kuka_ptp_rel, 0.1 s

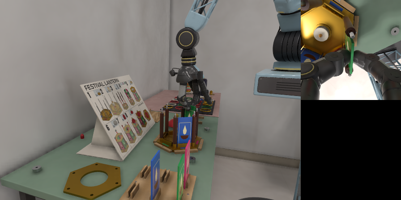R joints -68 29 -34 134 26 29 119, 410 254 154, -3 -10 -99, -28 -96 10, 0, tips 0 -11 175, 30 95 176, 0 10 177, -30 101 175. Torso joints 567. Camera 88 1027 357, 55 -81 -21, -82 -57 0

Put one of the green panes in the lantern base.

PTP_REL {A1 0.20, A2 0.25, A3 0.27, A4 -0.02, A5 0.24, A6 -0.23, A7 -0.16}
